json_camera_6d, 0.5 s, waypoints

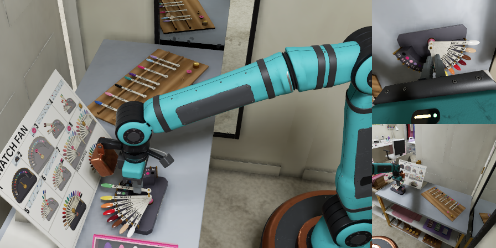R -128 167 1156, -3 75 66, -13 65 -75, 8. Camera 1729, 3 -75 -66
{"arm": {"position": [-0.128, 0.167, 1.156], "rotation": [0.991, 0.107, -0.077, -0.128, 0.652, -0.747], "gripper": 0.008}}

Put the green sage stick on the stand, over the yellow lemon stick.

{"arm": {"position": [-0.128, 0.185, 1.172], "rotation": [0.991, 0.107, -0.077, -0.128, 0.652, -0.747], "gripper": 0.000}}
